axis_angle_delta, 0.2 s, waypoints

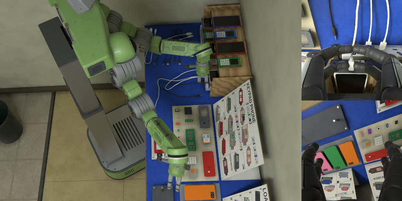R 96 -600 1007, 0 0 -100, 70 71 0, 126, tips 18 -74 147, 18 74 147, -18 74 147, -18 -74 147. L 489 -183 902, 4 -2 -100, 46 89 0, 0, tips 18 7 131, 18 -5 131, -18 -12 130, -18 11 130. Base. Camera -124 -968 2527, 17 44 -88, 88 -47 -6

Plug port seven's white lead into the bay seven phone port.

right position: 0.1 0.0 0.0; rotation: -0.13 0.99 -0.01 0.1; index: 0.0 0.0 0.0; middle: 0.0 0.0 0.0; ring: 0.0 0.0 0.0
left position: 0.5 -0.2 0.2; rotation: -0.40 -0.89 -0.22 0.3; thumb: 0.0 -1.1 -0.7; index: 0.0 1.7 -1.2; middle: 0.0 1.6 -0.9; ring: 0.0 -1.6 -0.9
base: 0.0 0.0 0.0
